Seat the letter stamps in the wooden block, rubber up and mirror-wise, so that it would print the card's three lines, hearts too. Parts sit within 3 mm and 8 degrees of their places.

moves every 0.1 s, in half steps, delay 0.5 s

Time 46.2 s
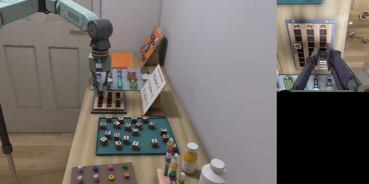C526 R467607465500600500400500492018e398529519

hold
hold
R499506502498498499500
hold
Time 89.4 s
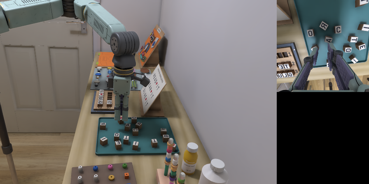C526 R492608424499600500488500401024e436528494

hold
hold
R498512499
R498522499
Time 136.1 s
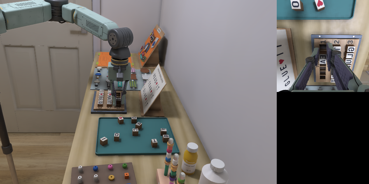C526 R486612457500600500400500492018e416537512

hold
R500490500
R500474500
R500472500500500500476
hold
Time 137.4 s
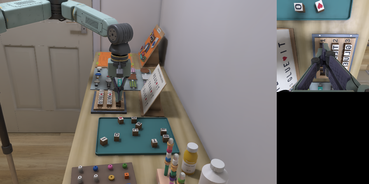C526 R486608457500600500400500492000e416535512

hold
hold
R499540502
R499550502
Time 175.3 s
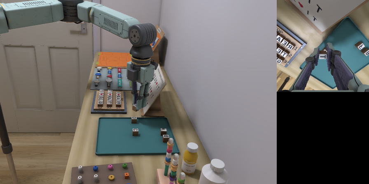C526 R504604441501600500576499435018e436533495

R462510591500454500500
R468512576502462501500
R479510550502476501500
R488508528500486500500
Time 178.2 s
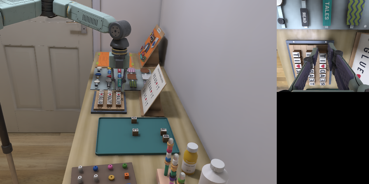C526 R484610486500600500600500508024e402533519

R500500500500500500500
hold
hold
hold
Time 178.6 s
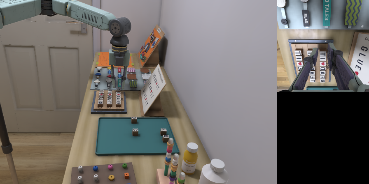C526 R484608486500600500600500508024e401532519

R500504500
R500524500
R501540498
R500532500
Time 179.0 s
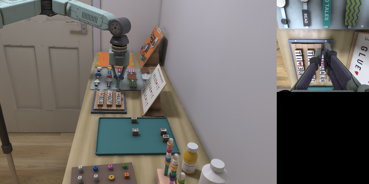C526 R484608486500600500600500508000e401532519

R500526500
hold
hold
R500506500
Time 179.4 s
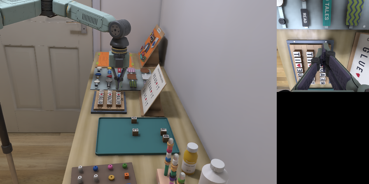C526 R484611486500600500600500508000e401533519

R500490500
R498472499
R496454498500500500540
R493436492500500500540
R490420488500500500540
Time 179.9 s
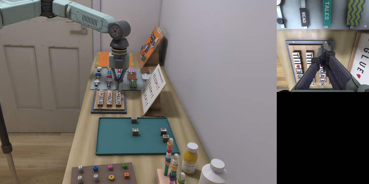C526 R484611486500600499600500508000e401534519

R484408483500500500540
R477408475499500502540
R467414463499500502540e482462495
R460424455500500500540
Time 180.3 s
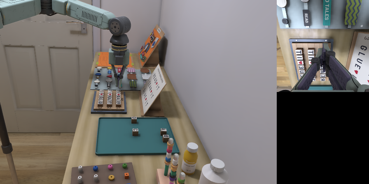C526 R484607486500600500600500508000e401531519

R459448454500500500540
R460470455499500502540
R468488466499500502540
R483498480499500502540
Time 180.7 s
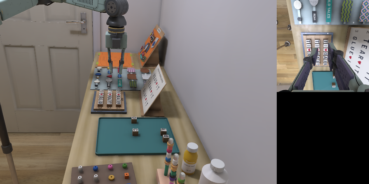C526 R481589483501600500600499508025e397520518

R494500490499500502540
R499500497500500500537
hold
hold
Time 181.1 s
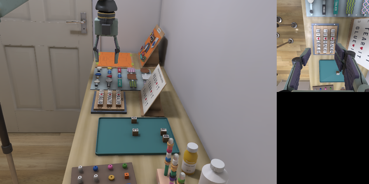C526 R471574472501600500600499508066e393513517

hold
hold
hold
hold
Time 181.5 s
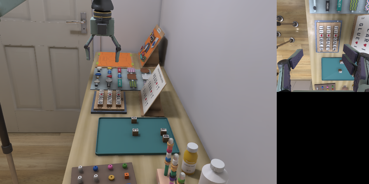C526 R469574469500600500600500508101e393512517

hold
hold
hold
hold
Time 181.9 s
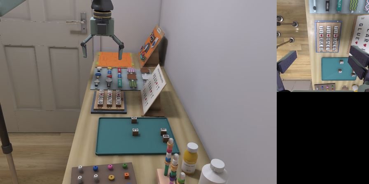C526 R469574469500600500600500508120e392512517

hold
hold
hold
hold
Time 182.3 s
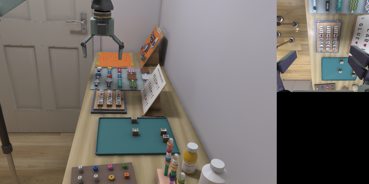C526 R469574469500600500600500508120e392512517

hold
hold
hold
hold
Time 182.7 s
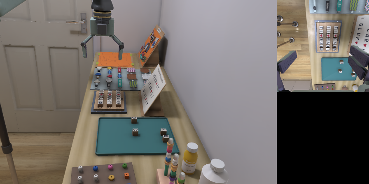C526 R469574469500600500600500508120e392512517

done
